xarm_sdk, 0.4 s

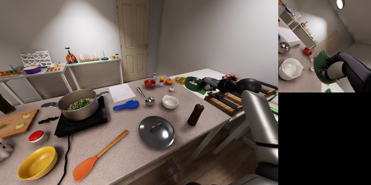R 406 -554 1163, 48 -4 -88, 87 -8 48, 0, tips 15 35 104, 18 46 105, 5 42 103, -11 40 101. Base. Head -24 35. Camera 130 -40 1466, 74 -33 -58, -41 -91 0
arm.set_servo_cartesian([406.2, -553.6, 1162.7, 151.5, 0.1, 84.9])
arm.set_gripper_position(0)
arm.move_thumb(15.3, 35.2, 103.6)
arm.move_index(17.6, 46.0, 105.1)
arm.move_middle(5.2, 42.5, 103.3)
arm.move_ring(-10.8, 39.9, 101.4)
base.move(0.0, 0.0, 0.0)
head.move(-24.3, 35.4)

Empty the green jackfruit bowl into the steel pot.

arm.set_servo_cartesian([440.8, -442.5, 1173.0, 152.3, -2.8, 89.5])
arm.move_thumb(15.7, 71.2, 78.6)
arm.move_index(15.4, 21.1, 90.2)
arm.move_middle(4.0, 33.7, 97.7)
arm.move_ring(-9.4, 34.2, 98.4)
base.move(0.0, 0.1, 0.0)
